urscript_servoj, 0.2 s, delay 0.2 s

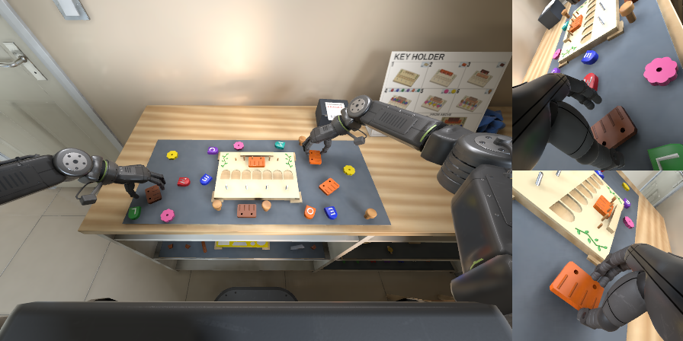R joints 78 39 -97 60 127 -60 -79, 590 -212 40, 0 -1 -100, 10 99 -1, 36, tips 13 16 104, 20 64 105, 5 64 105, -8 34 51, -18 33 46. L joints 93 81 -121 105 119 -37 -60, 428 334 41, 0 0 -100, -48 88 0, 64, tips 13 -1 104, 20 -77 105, 6 -78 105, -9 -34 55, -18 -32 50. Torso joints 725. Base. Head 0 54. Camera 128 1 565, 59 0 -81, 0 -100 0
servoj([1.3579, 0.6825, -1.6934, 1.0399, 2.2138, -1.0446, -1.3783]) # right
rq_move(142) # right
set_thumb([0.013, 0.016, 0.104]) # right
set_index([0.020, 0.064, 0.105]) # right
set_middle([0.005, 0.064, 0.105]) # right
set_ring([-0.008, 0.034, 0.051]) # right
set_little([-0.018, 0.033, 0.046]) # right
servoj([1.6302, 1.4100, -2.1121, 1.8273, 2.0703, -0.6528, -1.0447]) # left
rq_move(51) # left
set_thumb([0.013, -0.001, 0.104]) # left
set_index([0.020, -0.077, 0.105]) # left
set_middle([0.006, -0.078, 0.105]) # left
set_ring([-0.009, -0.034, 0.055]) # left
set_little([-0.018, -0.032, 0.050]) # left
set_torso([0.725])
set_base([0.000, 0.000, 0.0000])
set_head([0.0013, 0.9413])

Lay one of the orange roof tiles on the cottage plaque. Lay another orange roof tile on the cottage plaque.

servoj([1.6123, 0.7684, -2.0289, 1.5397, 1.7995, -0.5107, -0.2866]) # right
rq_move(189) # right
set_thumb([0.015, 0.039, 0.098]) # right
set_index([0.019, 0.053, 0.103]) # right
set_middle([0.005, 0.052, 0.102]) # right
set_ring([-0.008, 0.034, 0.049]) # right
set_little([-0.018, 0.034, 0.044]) # right
servoj([1.6425, 1.4092, -2.1231, 1.8273, 2.0723, -0.6535, -1.0443]) # left
rq_move(50) # left
set_thumb([0.013, 0.000, 0.104]) # left
set_middle([0.005, -0.078, 0.105]) # left
set_ring([-0.009, -0.034, 0.054]) # left
set_little([-0.018, -0.033, 0.049]) # left
set_torso([0.724])
set_base([0.000, 0.000, 0.0004])
